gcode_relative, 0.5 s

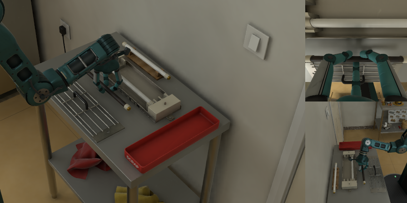R 480 -80 41, 0 0 -100, -73 -68 0, 21, tips 0 -20 153, 17 10 153, -15 9 158. Base. Camera -585 -931 1228, 63 38 -68, 55 -83 4

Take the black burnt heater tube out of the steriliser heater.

G91 G1 X-0.5 Y-0.3 Z-17.0 A0.0 B0.0 C0.0 S6.2
M100 (thumb) 0.0 -1.7 0.1
